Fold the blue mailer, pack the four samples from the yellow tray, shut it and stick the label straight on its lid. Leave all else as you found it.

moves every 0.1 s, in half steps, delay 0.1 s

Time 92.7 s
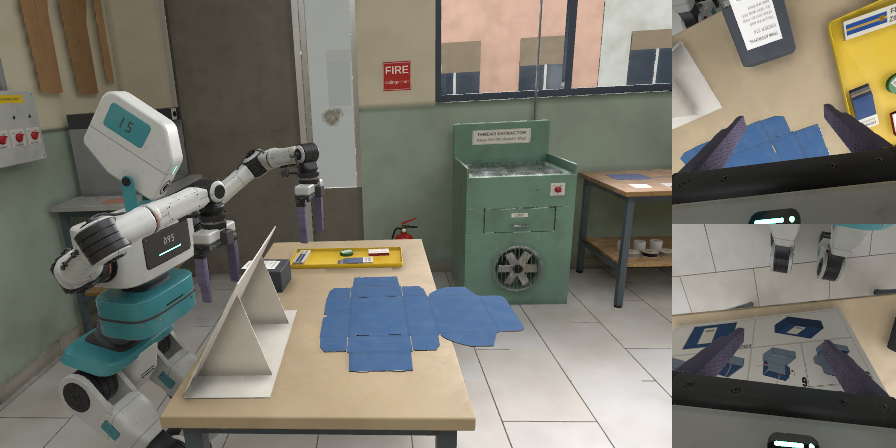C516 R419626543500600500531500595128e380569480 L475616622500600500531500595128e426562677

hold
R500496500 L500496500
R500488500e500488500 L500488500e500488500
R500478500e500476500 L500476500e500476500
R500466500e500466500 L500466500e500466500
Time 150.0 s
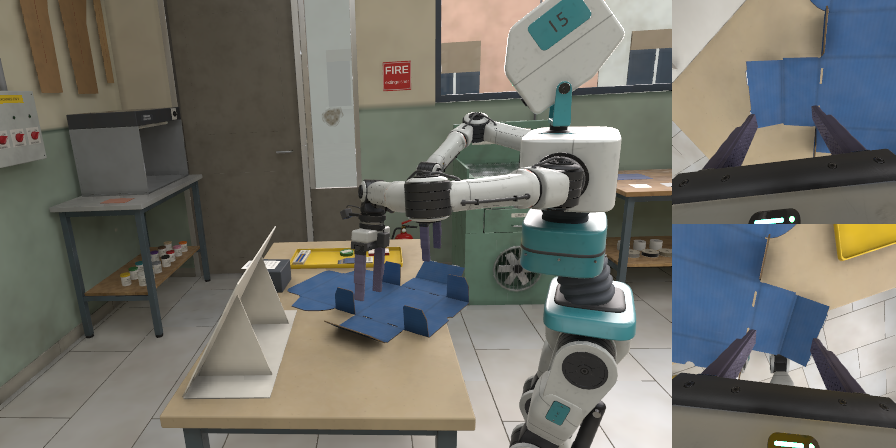C516 R569633611504600508547491588090e615539658 L516632537492599488546514587090e542555475

R434512417479434522500 L552498484512434497500
R434518417483434526500 L552500488511434495500
R432522417486436533500 L550504490511432495500
R432526417490436535500 L551506492511432495500
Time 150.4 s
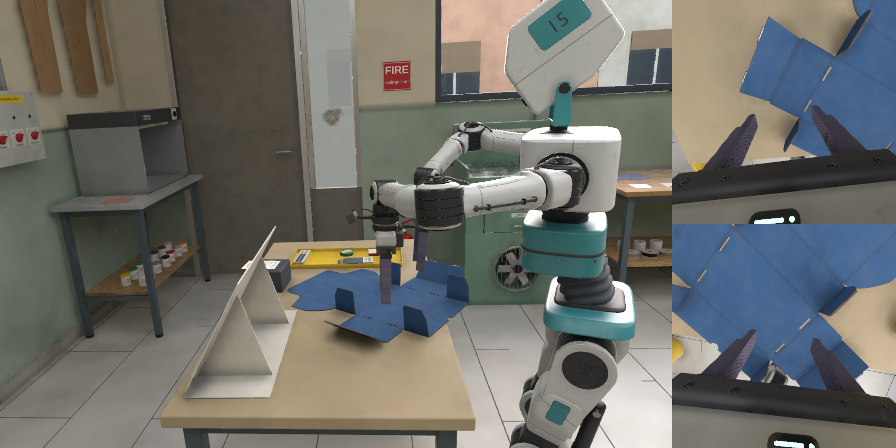C516 R555636594488599492499508600090e610545654 L527632534498600495499505600090e546556466

R432526415489436537500e479536475 L553510496509434493500e514500471
R432526413489436537500 L552514500507434493500
R434526415489436537500 L550516502507432491500
R438524416490438535500 L550516502507434491500
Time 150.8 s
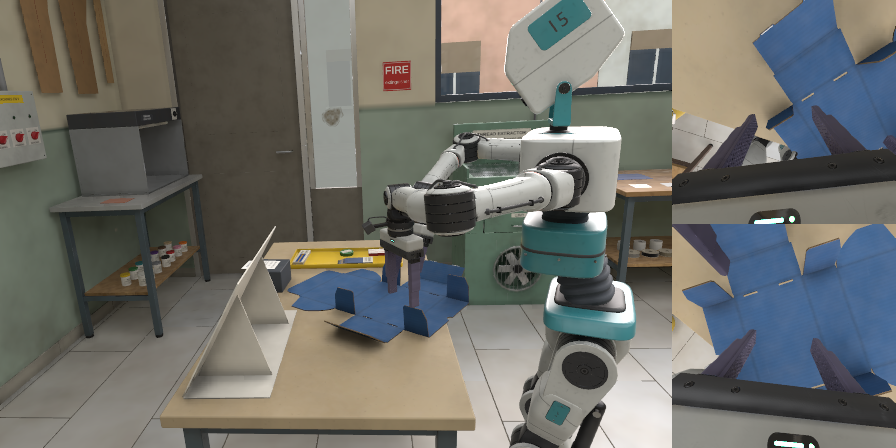C516 R540641575470592474450509586090e605554649 L538634534503600502451500587090e549557459

R446520429490446529500 L542514503505444491500
R458516445493458523500 L532512504505458493500
R477510471496478516500 L518506502502476496500
R493504489 L506502501
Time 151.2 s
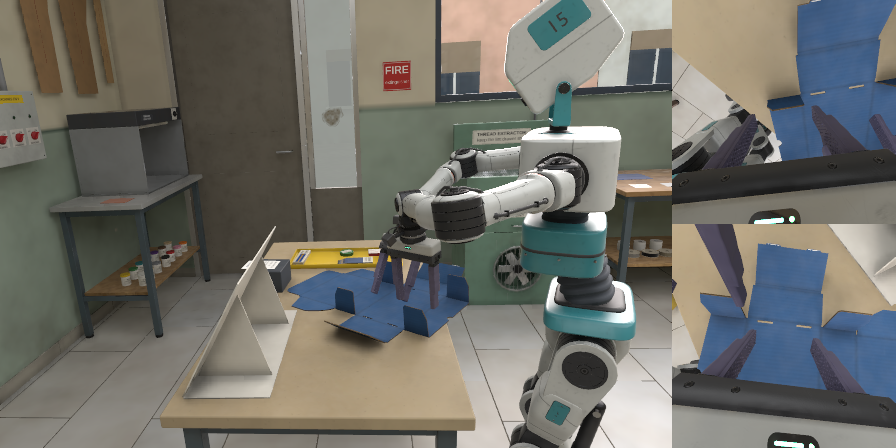C516 R530645561466584457422500562090e602566643 L547637534507599508422500563090e552559455

hold
hold
R496520498 L498516498
R493540495 L495532495
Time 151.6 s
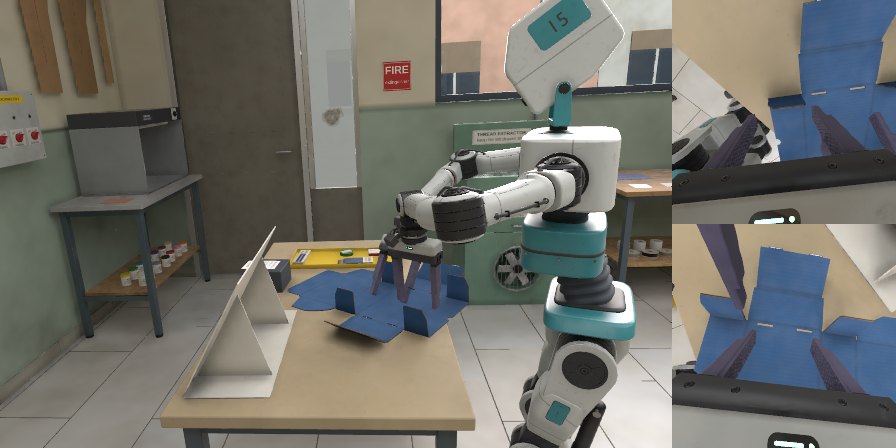C516 R529645560465583456422499562090e602567642 L547637534507599508421500562090e553559455

R493556493 L493546495
R493556493 L491552495
R497544496 L493550493500502500500
R498526498 L492538497
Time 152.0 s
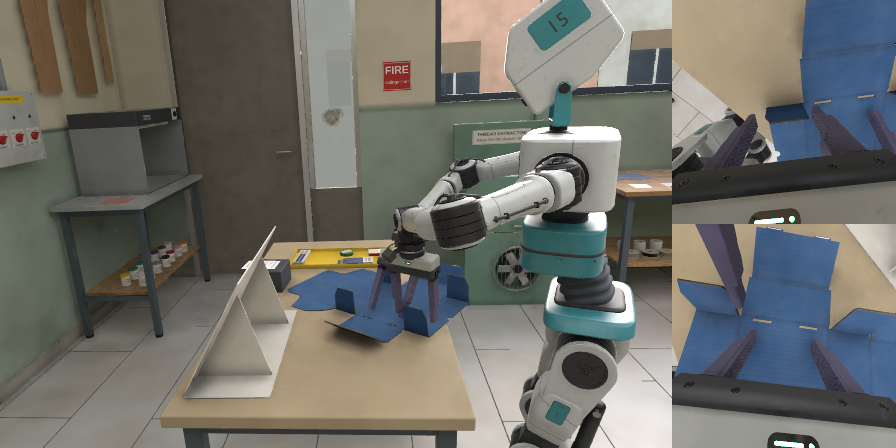C516 R528657559465583456421500562090e602574638 L545647533507599508421501562090e552562455

R500520502 L483520508
L474506517
R502520502502502498500 L478496517e488494517
L487490510
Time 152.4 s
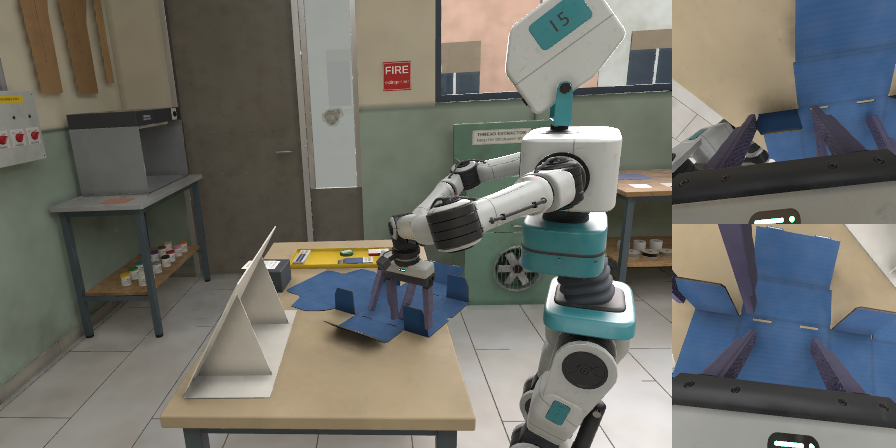C516 R528657559465582455421500562090e602575638 L542651535507599508422501563090e551564458

R502522500 L487482510
L484478512
L478474517
L471472523
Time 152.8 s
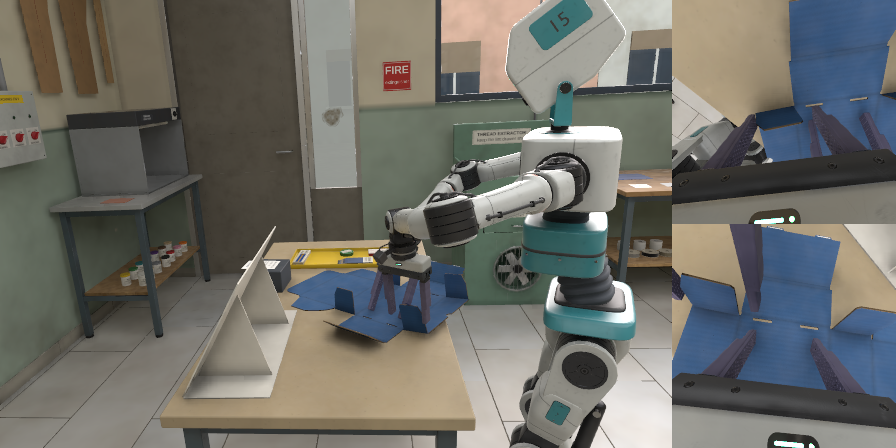C516 R527657559464582456422500562090e602575638 L541647536508599507422502563091e550562460

L465474526
R504522499 L462476530
L462482530
L460486533
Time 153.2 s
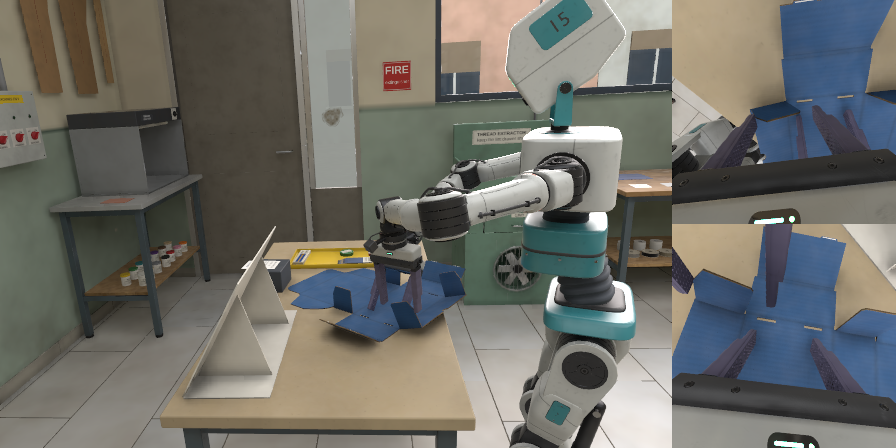C516 R527657559464582456422500563089e602575638 L536641541508599506422503563091e547561464

L458492533
L458500533
L458508533
R504516497 L460516531
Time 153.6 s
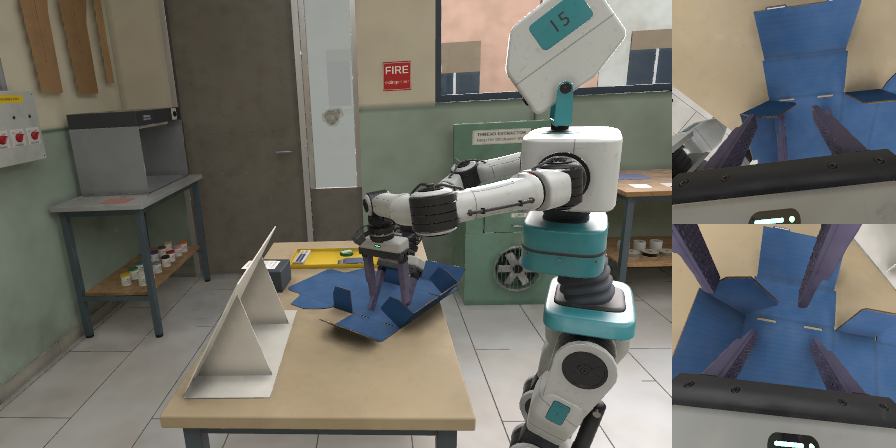C516 R527657559464582456422500563089e602575638 L528639547509599506422503563091e544560471

R506494501 L469522524
R509462505 L478524517
R508420513 L489522507
R512400514500500500470e506430535 L496520500
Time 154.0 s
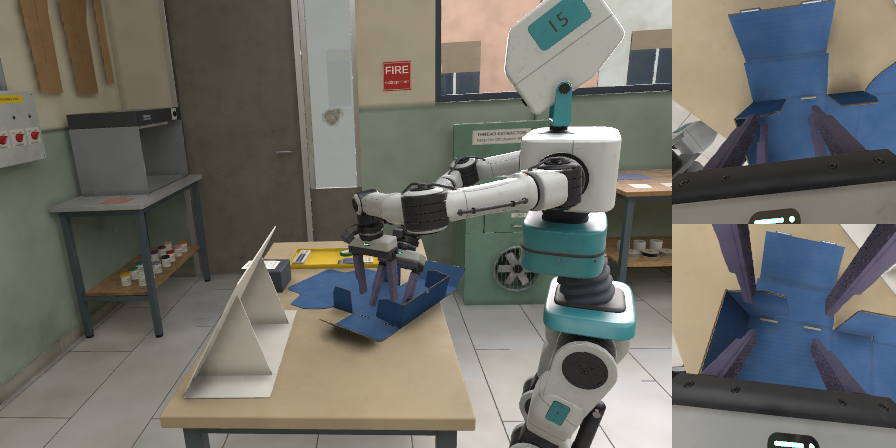C516 R529651560465583456422500563090e602572639 L522639552508599507422502562089e541561477

R526408499 Le503500490
R543428481
R564462457
R574496443
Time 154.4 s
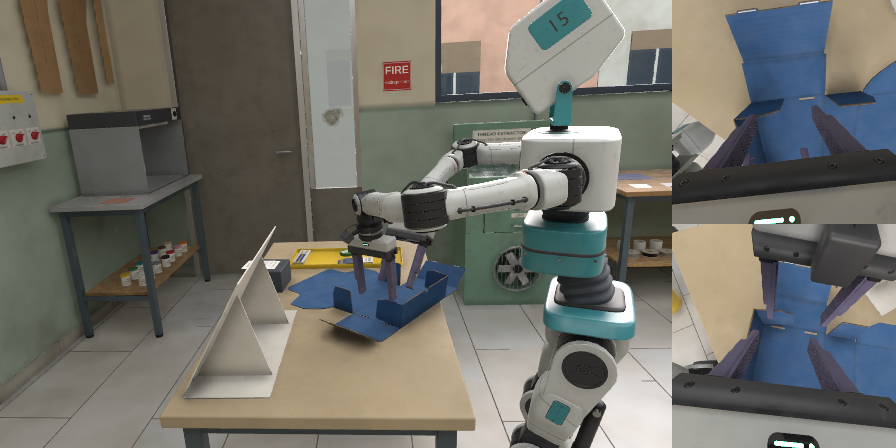C516 R536633559464583457422499563069e603558646 L522639553508599507422502562089e541560478

R551536448
R518566466
R496582479
R490584487
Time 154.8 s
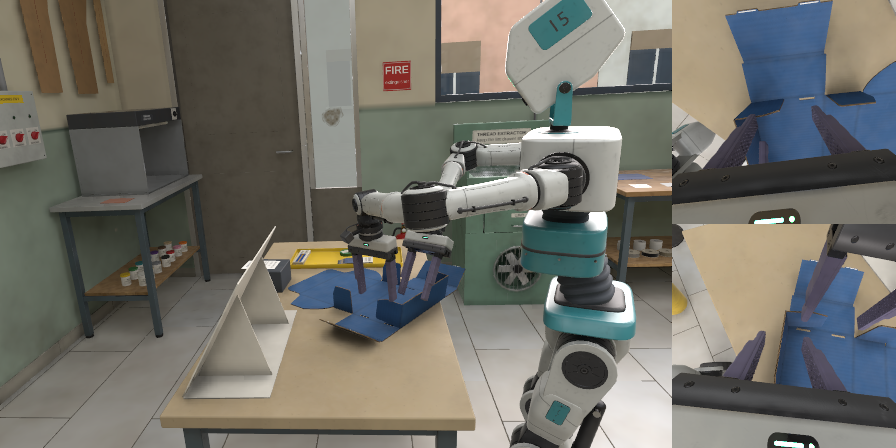C516 R545642549465583457422500563060e601560642 L522639553508599507422501562089e541560478

R489572489
R491556493
R492532497
hold
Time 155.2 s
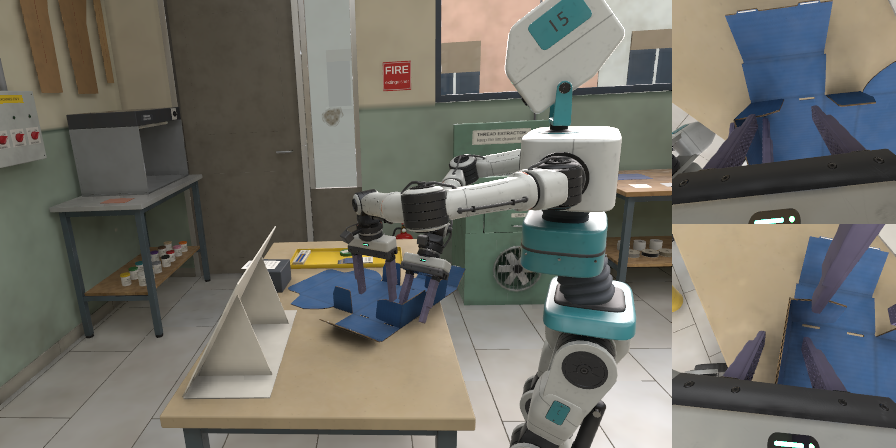C516 R543656547465583456422500563060e600570637 L522639553508599507422501562089e541560478

hold
R500500500500500500460
R500500500500500500460
R498500500500500500460e497494496
R498500500500500500460
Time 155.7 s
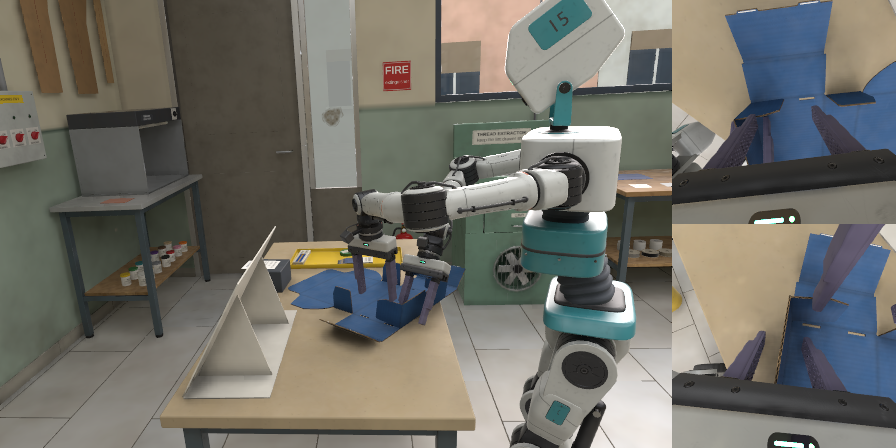C516 R543656547465583456422500563055e601571637 L522639553507599507422501562089e541560478

R498500500500500500467
R500502500
hold
hold
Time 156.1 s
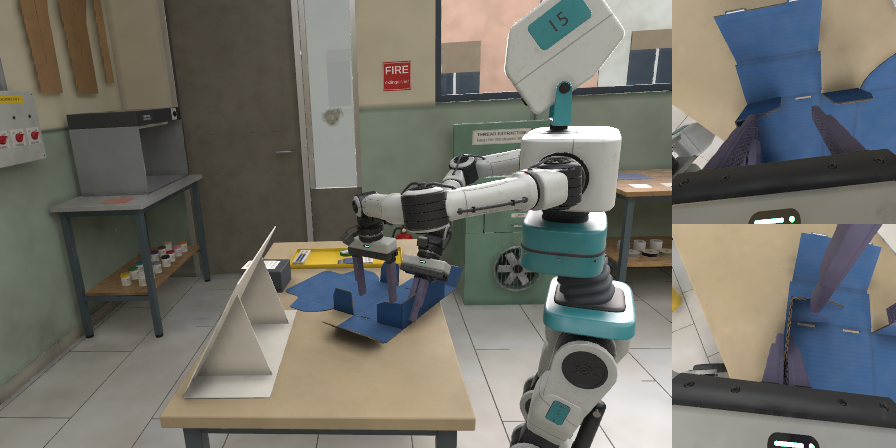C516 R543656547465583456422499562003e600570637 L522640552507599507422501562089e541561478

hold
R500508500
R500514500
R500516500
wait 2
L496490501
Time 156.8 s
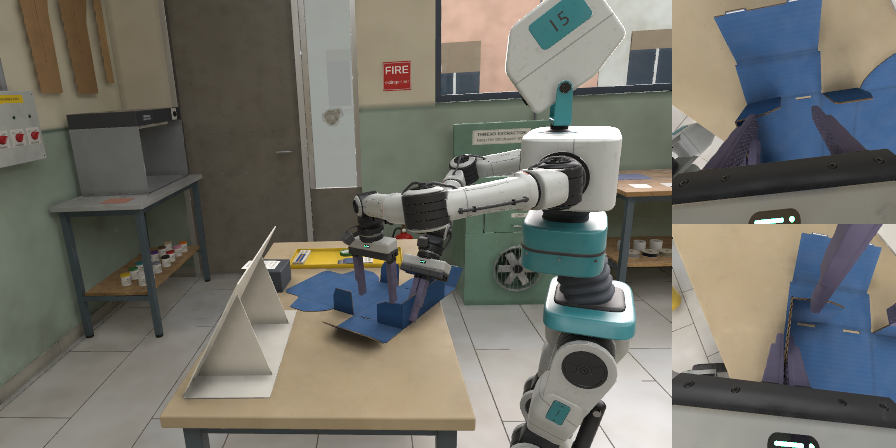C516 R543656547464583456422499562003e600570636 L522640552507599507422501563089e541561477

L483474510
L447476534500500498500
L417490554499500496500
L410500562497500496500
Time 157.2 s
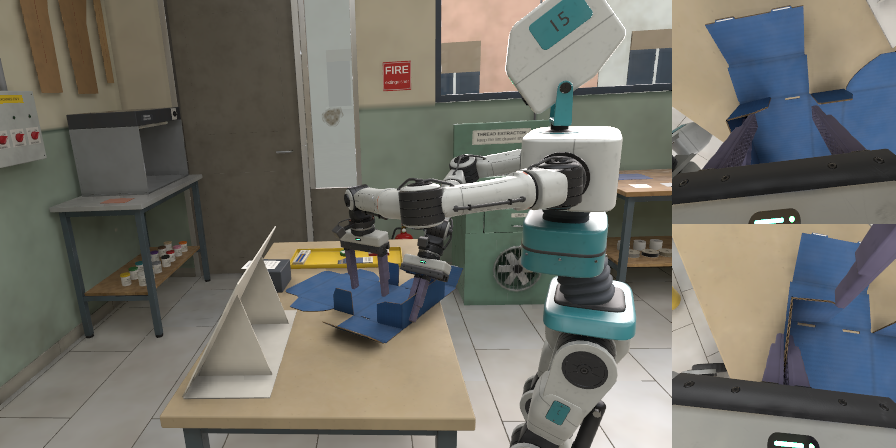C516 R543656547464583457422499562003e600570636 L515636557508599507422502563090e540560482

L412502558496500498500
L432522544
L456554527
L478568511500498502500
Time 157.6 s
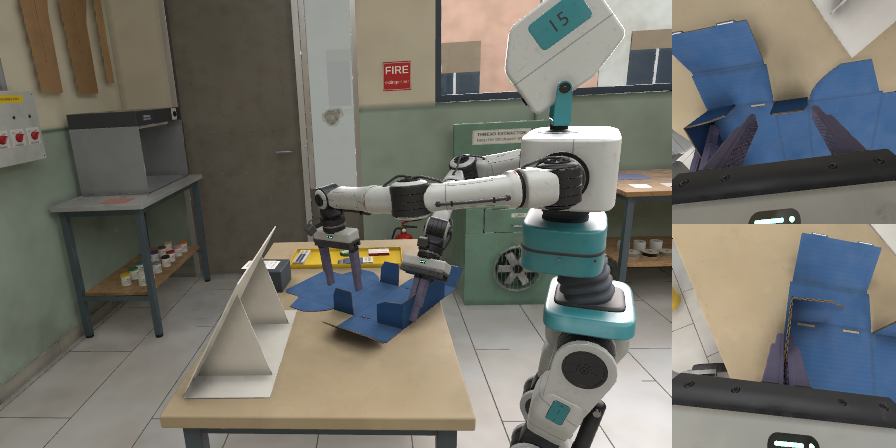C516 R543656547464583457422499562003e600570636 L499639568511599505422506563090e538562505

L492564503
L507542491500500500500
L523518479
L525500477
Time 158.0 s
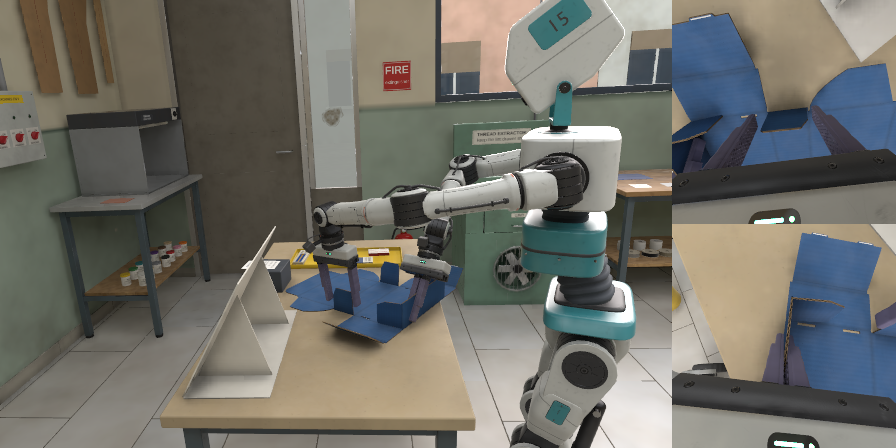C516 R543656547464583457422499562003e600570636 L499650568511599505422506562090e539568510

L518492486
L513490490
L516488488
L520482482
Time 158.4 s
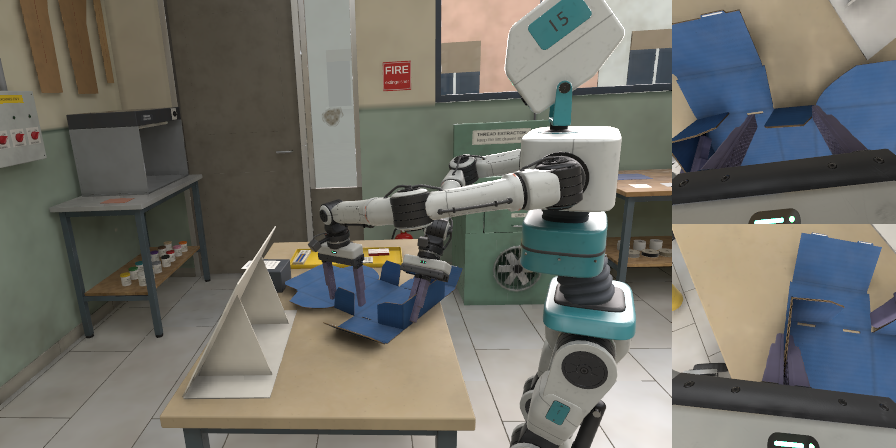C516 R543656547465583456421500562003e600570636 L501648566509599506422503562091e538567502

L527478479
R493516507 L531478476
L536482472
L538488468
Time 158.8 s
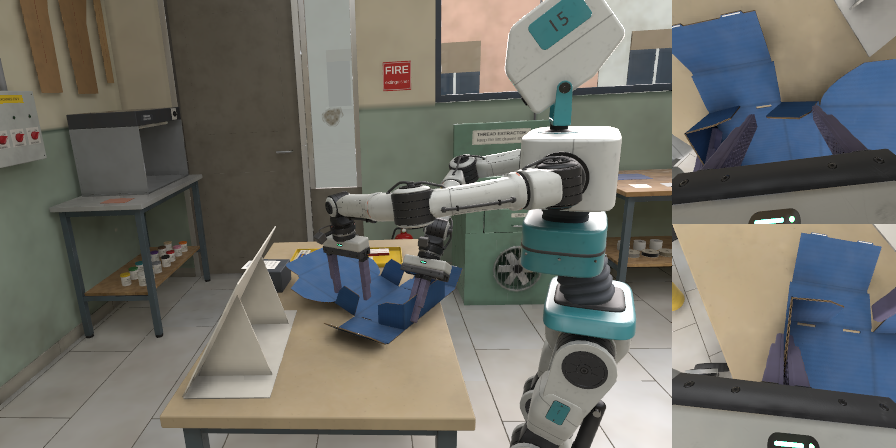C516 R544656546466583455421500561003e600570636 L506642563508599507422502562092e538564496

L540494469
L542500467e504490468
L542504467
L542512467
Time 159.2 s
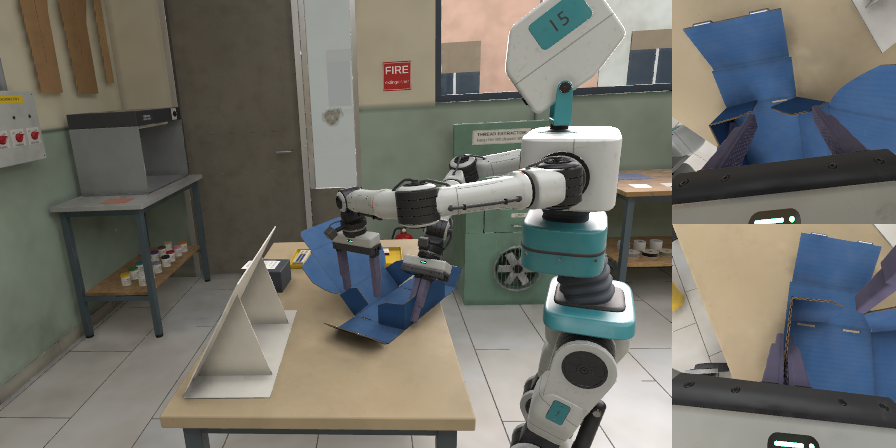C516 R544656546466583455421500561003e600570636 L513638558508599507422502562091e539561487

L540518467
L538522470
L531524476495500493470
L518524484497500496500
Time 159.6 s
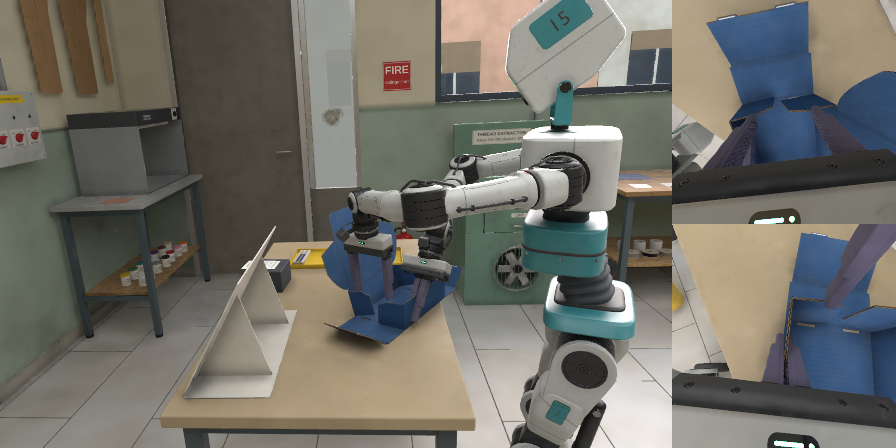C516 R544656546465583456421500561003e600570636 L520638552508599507422502562090e541560479

L507520493498500498460
L500518498500500500500
L498518498500500500500
L498510498500500500500
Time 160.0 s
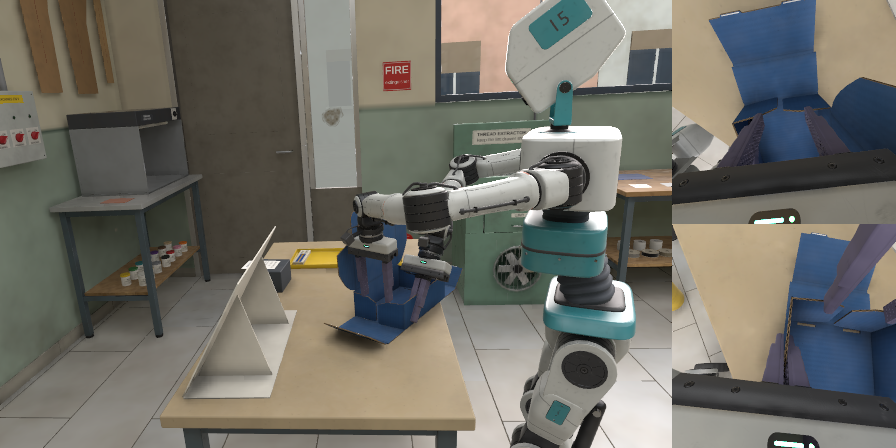C516 R543656546465583456421500561003e600570636 L522640552506599508422500562057e542561476

hold
hold
R497512506502502500532
R497502506502502500537
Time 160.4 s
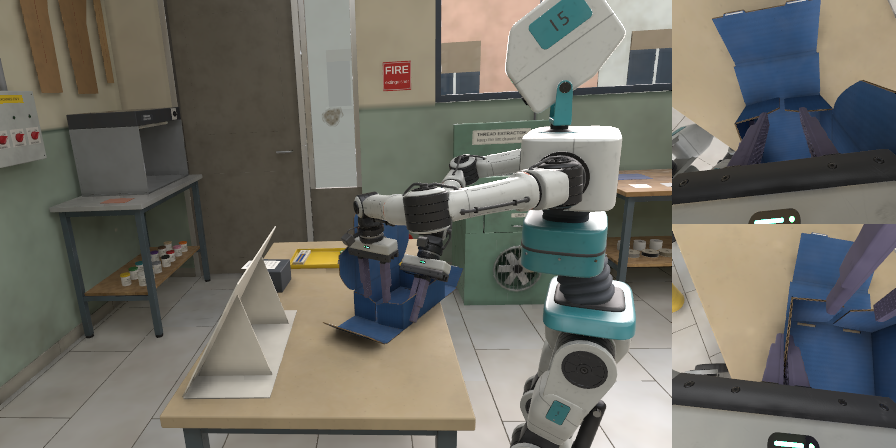C516 R543656546466583455421500562003e600570636 L522641551506599508422500562050e542561476

R504480515
R511448524
R519414528
R525408539500506498500e518428549
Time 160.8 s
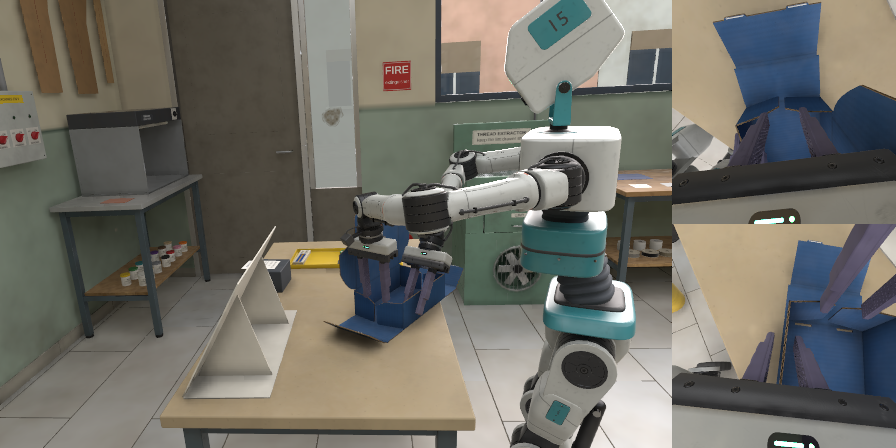C516 R545649550465583456422500562040e601567640 L521641552506599509422499562050e542561476

R525426557502530486490e521436543 Le500502500
R525454578503556474500e520450533
R522480587504572466500
R519498591504582464500
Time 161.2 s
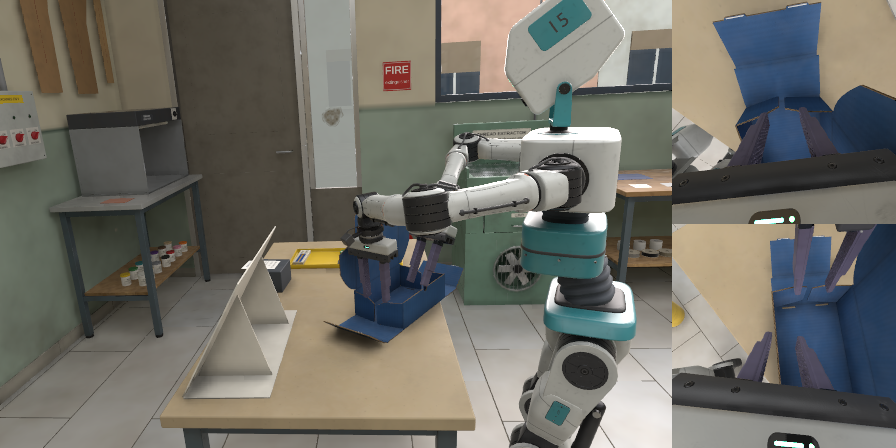C516 R551635564465588467443507582038e605554649 L521641552506599509422499562050e542561476

R517504589504586466500
R517506591507588473500
R519504591509590477500e504478502
R519506589510588483500e502480500
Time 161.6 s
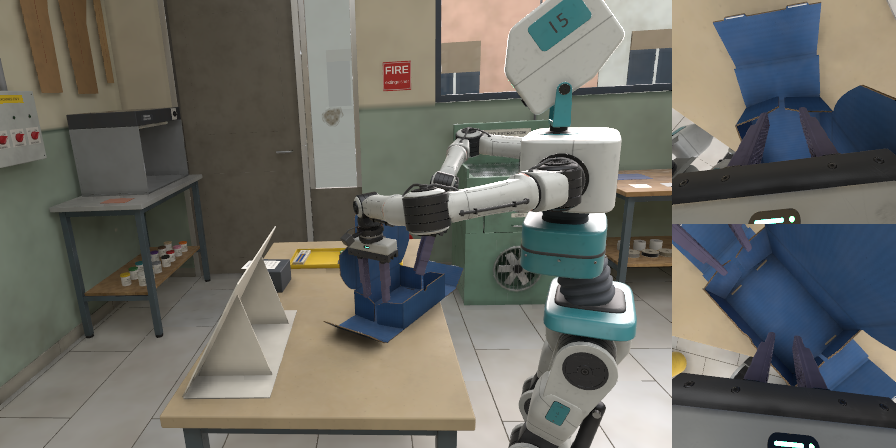C516 R554635581471595488497511599030e608550652 L521641552506599509422499562050e542561476

R518518583512582485500e497490494
R516536570511572489500e491510489
R509568541507544493500
R504596513
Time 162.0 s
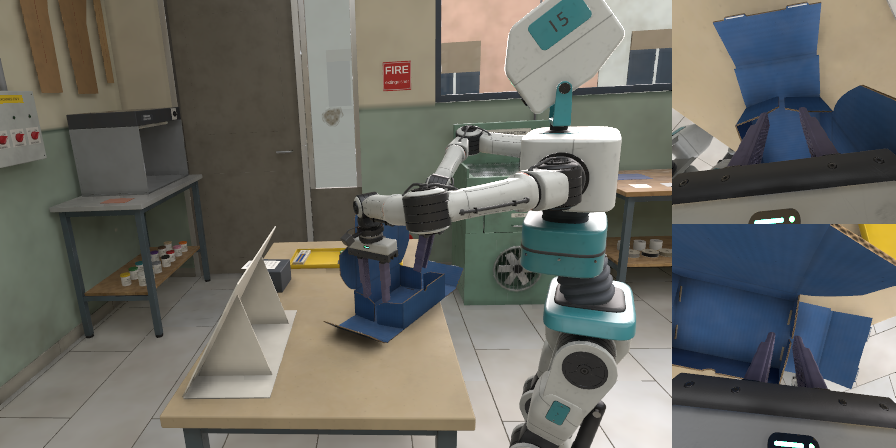C516 R558640599483598512559501580030e608548652 L521641552506599509422499562050e542561476

R500594500
R498572498502500502490
R500540498
hold
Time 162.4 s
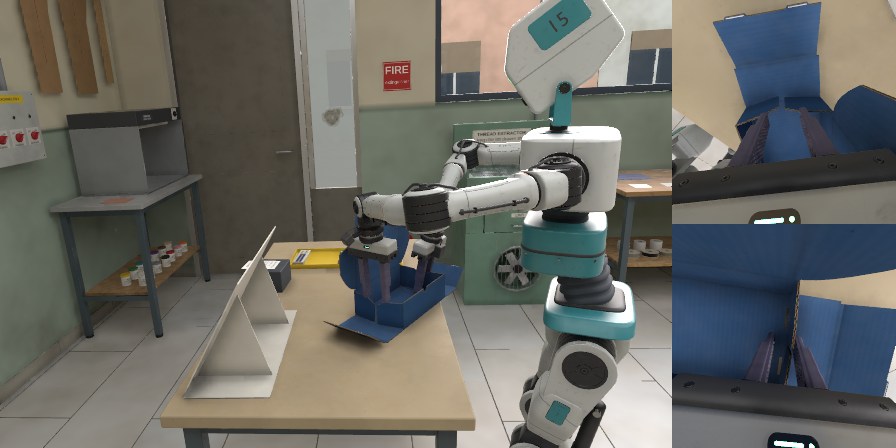C516 R559658600483598513562500579030e605559649 L521641552506599509422499562050e542561476

hold
hold
hold
R500510502498500498479
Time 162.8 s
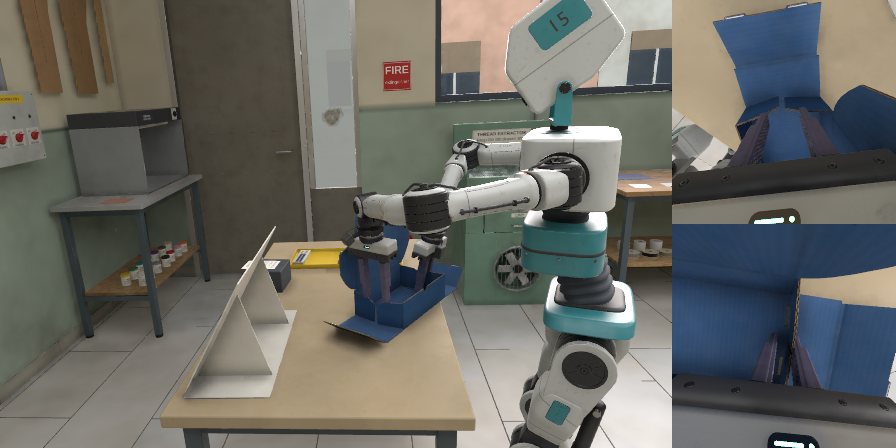C516 R559658600483598513562500579021e605560649 L521641552506599509422499562050e542561476

hold
R500510502
R500510502500500500500
L500502496500500498460
L507480489500502500460
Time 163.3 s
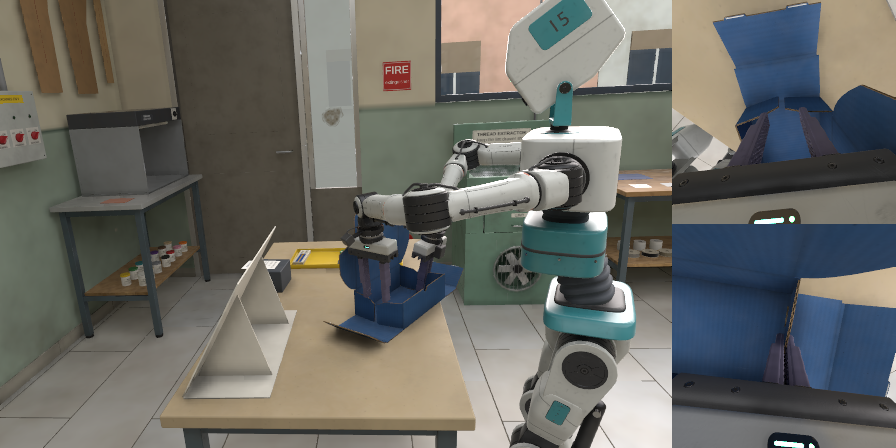C516 R559658600483598513561500579003e605560649 L521641552506599509422499562050e542561476

L513456475504510500460
L502444450518538502500
L489454426530564504500
L469480424535574508469
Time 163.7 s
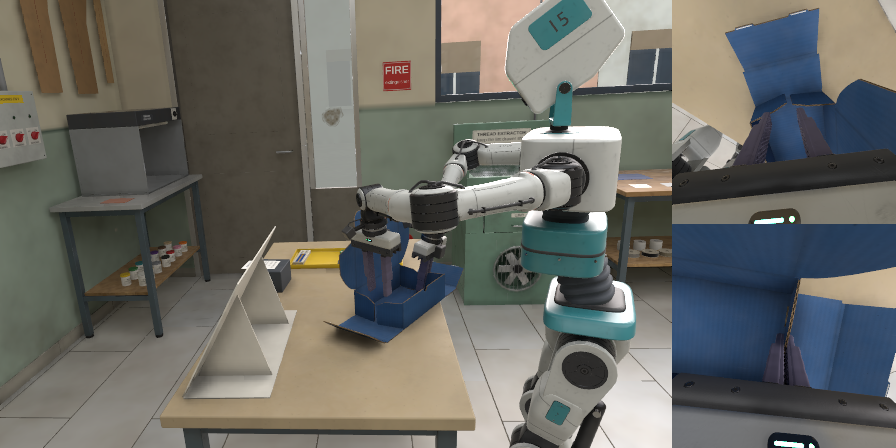C516 R559658600483598513561500579003e605560649 L523633546506599514430495572031e546559467

L456502432537572515500
L445520441534568518500
L436530448534564522500
L433536452533560524500
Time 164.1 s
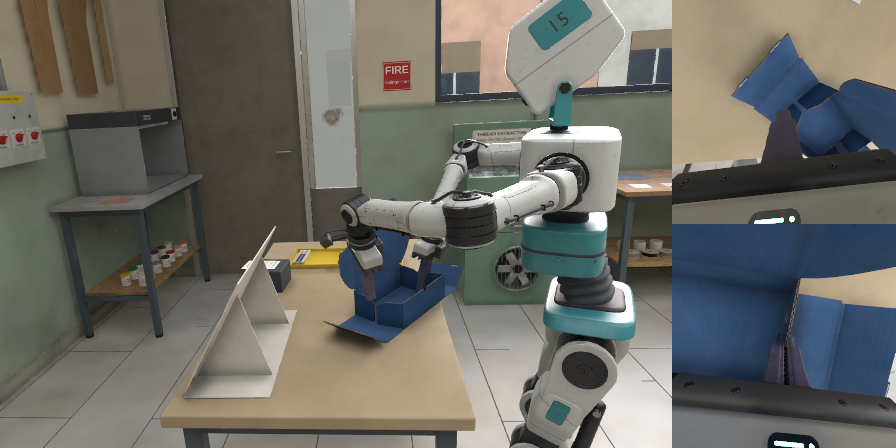C516 R559658600483598513561500579003e606560649 L514632530510593535477468592000e556561450

L433536452533560524500
L433536452533562524500e485540526
L441534456532556522500e477548541
L451530460526548519500
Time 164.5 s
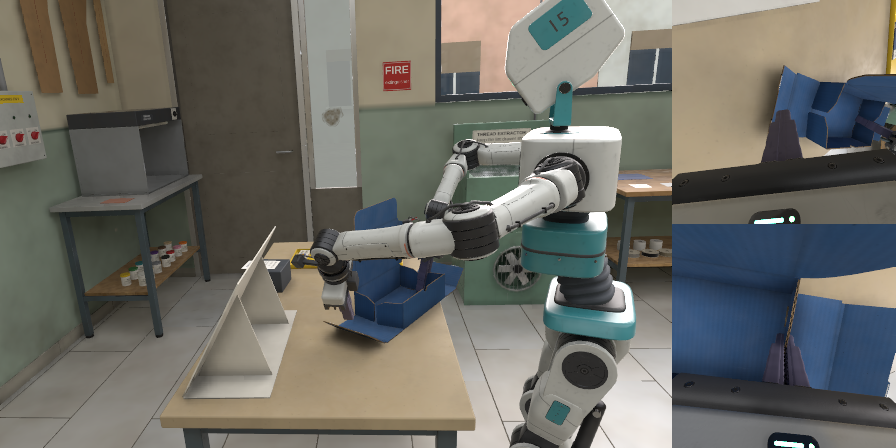C516 R559658600483598513561500579003e606560649 L500639520515583553525445580000e556567452

L465520472518534514500
L483510488
hold
L498500500498500502500
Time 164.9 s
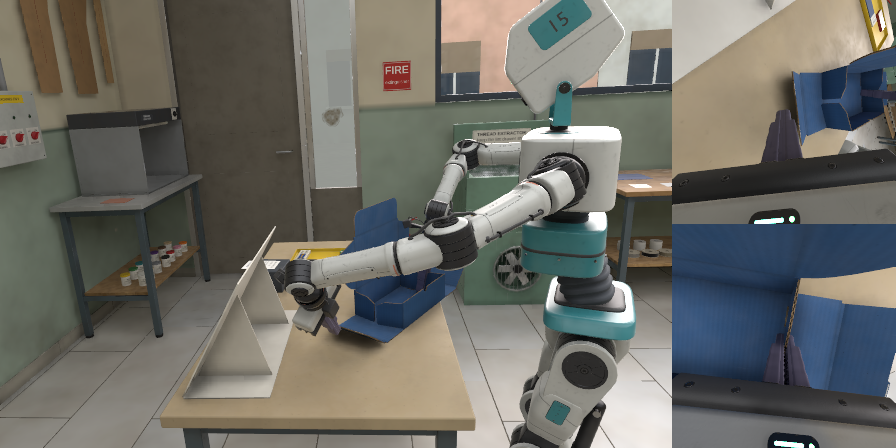C516 R559658600483598513561500579003e606560649 L493643514521577561548438562000e550573461

L498502500500500502500
hold
hold
L505522511502500496500
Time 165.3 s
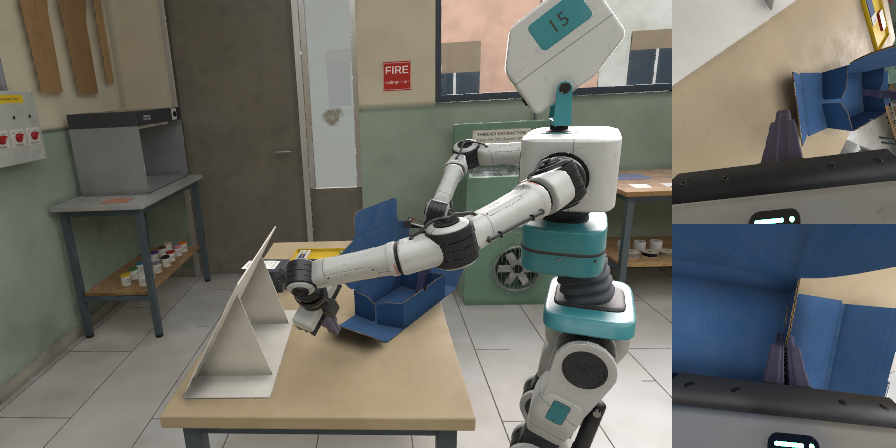C516 R559658600483598513561500579003e606560649 L493643514521577560548438562000e551573461

L512546520507500495500
L517560528507502495500
L520556533507500495500
L525524539
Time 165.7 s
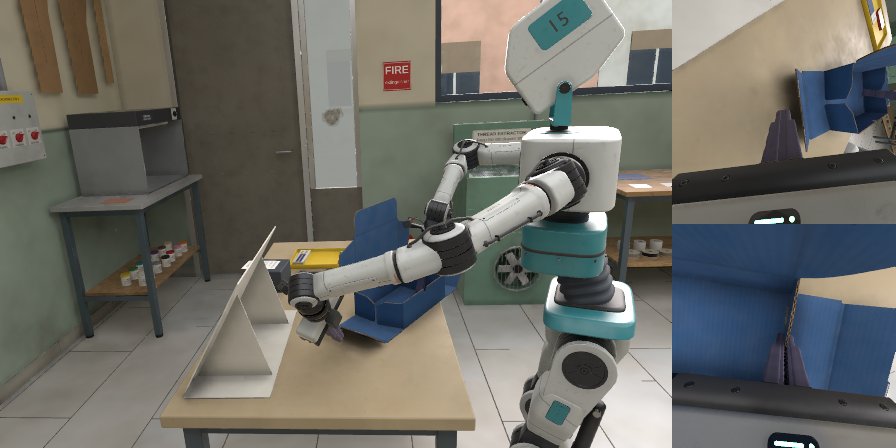C516 R559658600483598513561500579003e606560649 L495649516523574563547435560000e550578464

L529488540
L529472540500500498500
L529476540502500496500
L529496540504500497500
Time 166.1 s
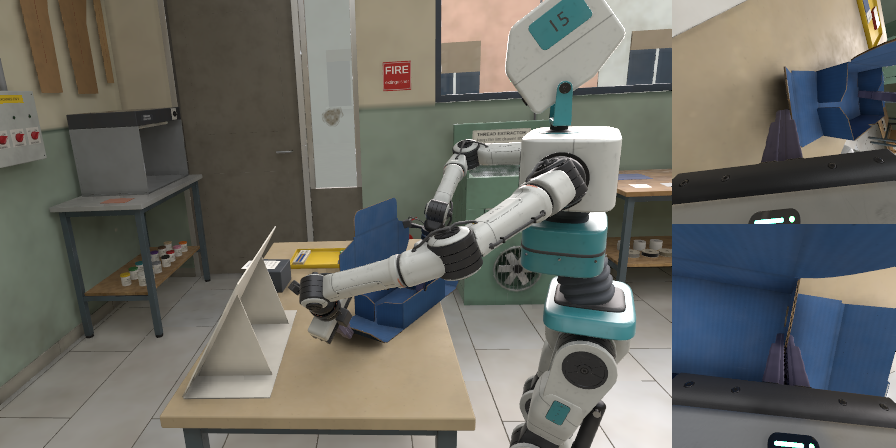C516 R559658600483598513561500579003e606560649 L501651526524573564546433559000e552578460

L528516536
L523522529502502498500
L515516522502502498525
L514496520507500495500
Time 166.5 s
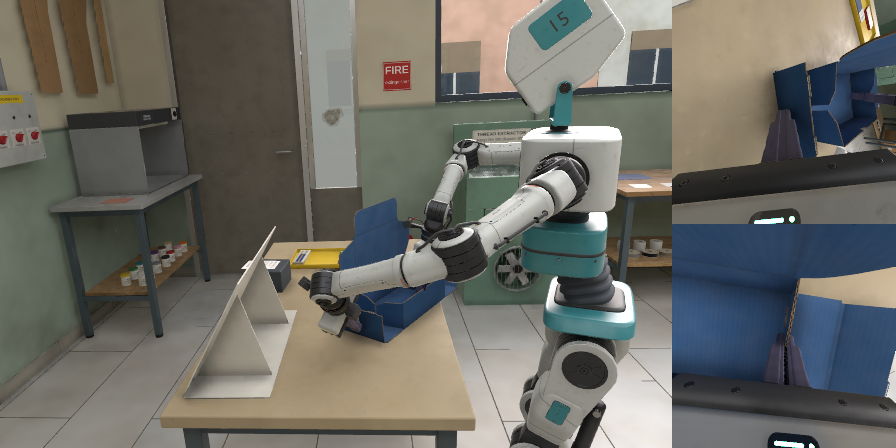C516 R559658600483598513561500579003e606560649 L507652533525571566545431557000e554578459

L515474522509500491539
L521464527516500486500
L526464533522500483540
L528472536520502486528
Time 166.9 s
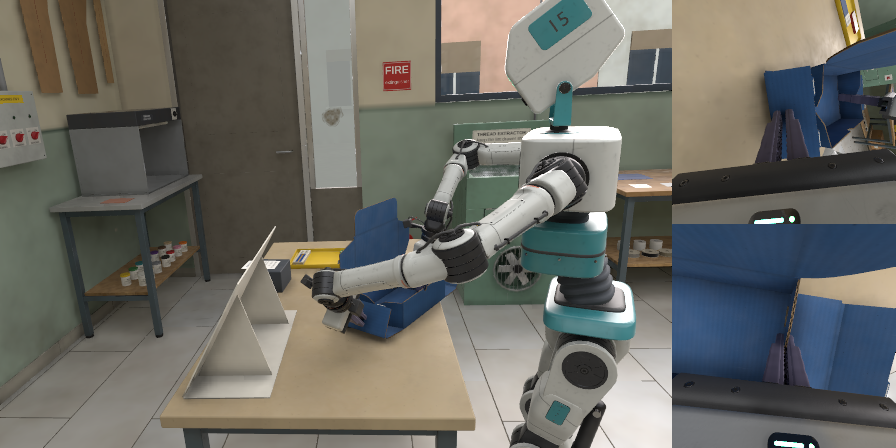C516 R559658600483598512561501579003e606560650 L510648537529564571540425552018e554579458

L524476535511502493509
L528476538
L529476540500500498500
L526478535496500501500
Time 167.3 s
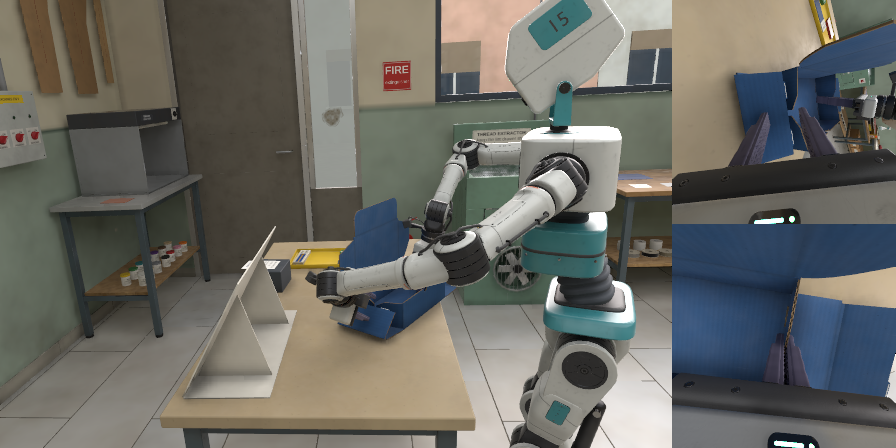C516 R559658600483598513561500579003e606560649 L516642544533556576536418545049e555579458

L524482533491500505500
L524488533487500510500
L522496531480500518500
L514508520471498527500
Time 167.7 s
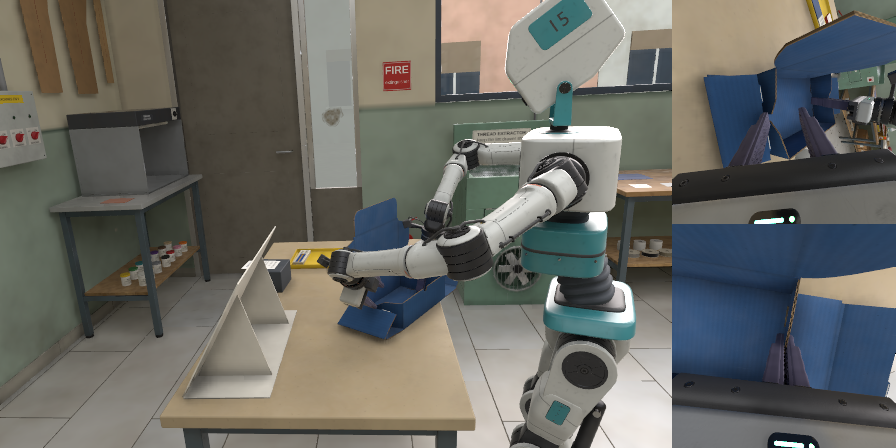C516 R559658600483598513561500579003e606560649 L522638551530563572539423550048e555576455

L509516509464496534500
L510522499459496535500e489470505
L515526494457498535500e482474518
L515528490458500533500e478488528
